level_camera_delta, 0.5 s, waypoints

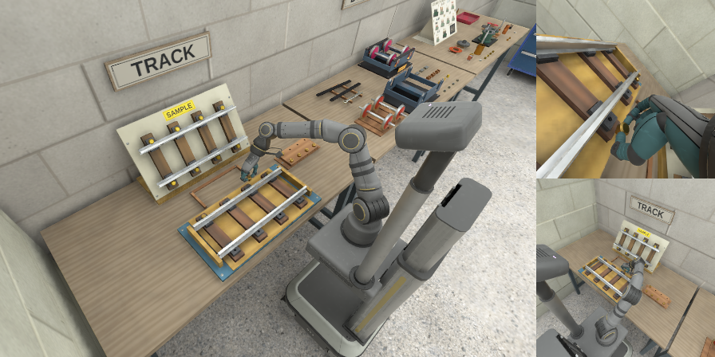R -40 906 817, -4 100 -3, -72 -5 -69, 7, tips 15 24 90, 15 51 92, 5 37 55. Base. Camera 969, 3 74 67, 100 -4 0

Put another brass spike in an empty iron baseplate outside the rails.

R427496405499500500493t501503498i501495498m500500500 B500500500
